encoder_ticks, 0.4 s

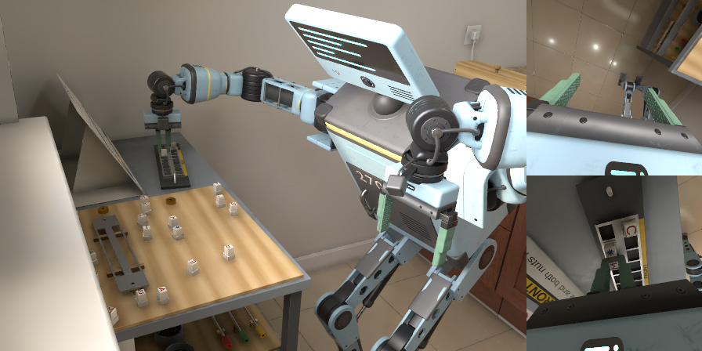R joints 126 89 -87 82 -90 94 -76, 424 -651 44, 1 0 -100, -93 36 -1, 15. L joints 16 127 39 113 128 -90 41, 421 323 229, 0 0 -100, 0 -100 0, 110. Torso joints 288. Base. Camera 1058 786 697, -52 -73 -43, -82 57 3
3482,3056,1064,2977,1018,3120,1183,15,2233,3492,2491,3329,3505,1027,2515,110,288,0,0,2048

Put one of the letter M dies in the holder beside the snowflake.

3479,3056,1062,2977,1019,3115,1183,25,2233,3492,2491,3329,3505,1027,2515,110,288,0,0,2048
